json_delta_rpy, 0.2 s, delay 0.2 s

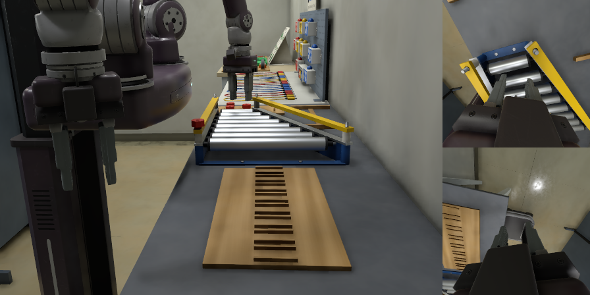R 101 -444 147, 0 0 -100, -92 -40 0, 40. L 250 393 101, 0 -2 -100, 91 -42 1, 42. Base. Camera 315 -929 325, -9 95 -28, 100 9 -3

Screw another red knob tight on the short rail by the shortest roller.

{"left": {"position": {"x": -9.9, "y": 42.1, "z": -2.9}, "rotation": {"roll": -0.4, "pitch": 0.3, "yaw": 15.0}}}
